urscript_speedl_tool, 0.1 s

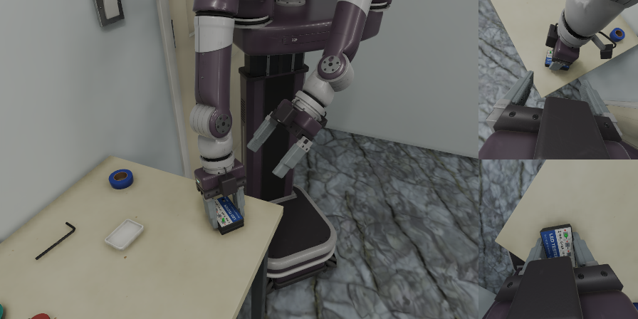R -36 538 500, 10 98 -18, -88 0 -47, 54. L 53 427 562, -62 71 -34, -48 0 88, 94. Camera 559, -1 61 79, 100 1 0

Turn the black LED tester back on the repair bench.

speedl(in_tool([0.003, 0.001, -0.009, 0.00, 0.00, 0.00]), a=5) # right
rq_move(134) # right
speedl(in_tool([0.000, 0.000, 0.000, 0.00, 0.00, 0.00]), a=5) # left
rq_move(0) # left
